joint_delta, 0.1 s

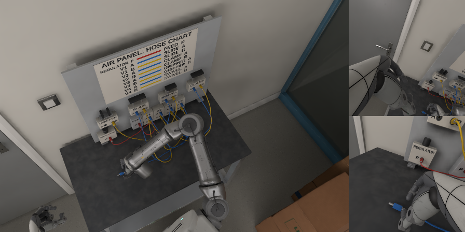R joints 112 50 -109 116 -121 53 -53, 580 -52 32, 7 33 -94, 97 -25 -2, 13, tips 16 30 122, 18 71 124, 7 47 80, -11 43 71. L joints 99 110 -61 108 -53 60 -115, 462 279 449, 15 -80 -59, -97 -24 8, 13, tips 16 -30 122, 18 -72 123, 7 -47 80, -11 -43 71. Torso joints 523. Base. Camera 10 137 1598, 36 -35 -87, -66 -75 2

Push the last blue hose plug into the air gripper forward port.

R491486502492493506511500t499500500i500499500m500500500r500500500 L500500500500500500500499t500500500m500500500r500499499 B500500500
